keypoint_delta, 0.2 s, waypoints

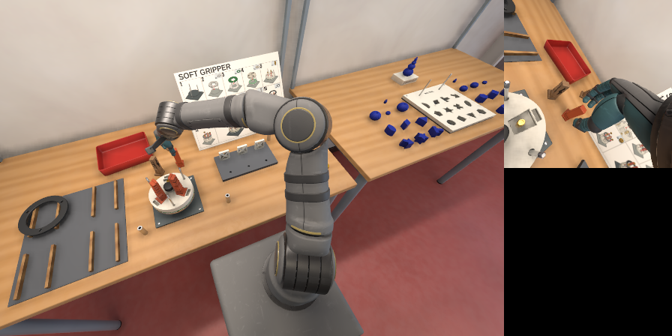R -272 517 459, 0 100 0, -68 0 73, 33, tips 12 16 105, 18 62 105, 3 62 105. Base. Camera 662, 0 80 59, 100 0 0

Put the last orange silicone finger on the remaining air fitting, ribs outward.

R486518544485500495515500505t500500500i500500500m500500500 B500501500
